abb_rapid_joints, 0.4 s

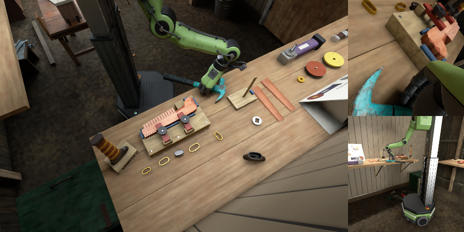R joints 19 17 57 -98 125, 410 -358 845, 5 22 -97, -72 -67 -19, 28, tips 9 22 124, 21 64 125, 4 67 124, -12 69 123. Torso joints 903. Base. Camera 223 -876 1623, 1 43 -90, 100 -3 -1
MoveAbsJ [18.6,17.1,56.8,-98.1,125.4], vmax, fine, tool0;
g_MoveTo 28.0;
Set_thumb [8.8,22.4,124.0];
Set_index [20.9,63.6,124.8];
Set_middle [3.9,67.3,124.3];
Set_ring [-12.2,69.5,122.7];
Set_torso [902.8];
Set_base [0.0,0.0,0.0];

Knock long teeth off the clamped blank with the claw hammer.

MoveAbsJ [22.3,17.0,48.6,-98.6,135.5], vmax, fine, tool0;
g_MoveTo 13.1;
Set_thumb [16.2,32.0,122.9];
Set_index [21.0,64.0,124.9];
Set_middle [3.9,67.4,124.3];
Set_ring [-12.1,65.9,121.7];
